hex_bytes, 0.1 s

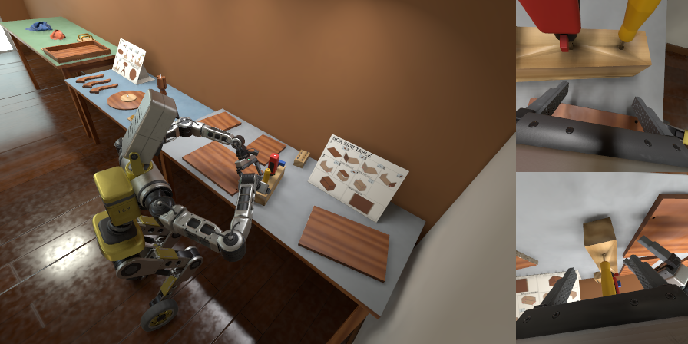R 93 901 901, 28 76 59, -90 0 43, 92. L 64 974 1046, 44 81 -38, -66 0 -75, 110. Base. Camera 1780, 6 66 75, 100 -9 0

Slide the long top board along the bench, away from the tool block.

80080080080080080029E7AC805864800800800000800800800
